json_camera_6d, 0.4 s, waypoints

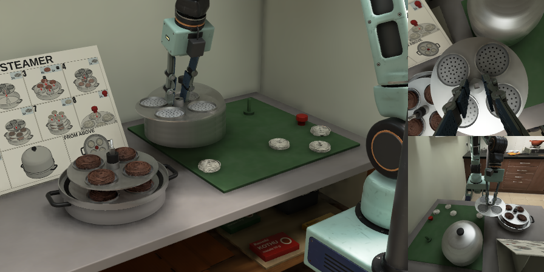R -60 -98 1316, -16 77 62, 86 -20 47, 27. Base. Camera 636, 0 -92 -40
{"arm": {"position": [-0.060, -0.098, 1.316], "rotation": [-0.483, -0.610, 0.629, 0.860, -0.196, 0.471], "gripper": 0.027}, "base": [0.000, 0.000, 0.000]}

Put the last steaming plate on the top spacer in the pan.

{"arm": {"position": [-0.095, -0.070, 1.263], "rotation": [-0.470, -0.613, 0.635, 0.867, -0.186, 0.462], "gripper": 0.018}, "base": [0.000, 0.000, 0.000]}
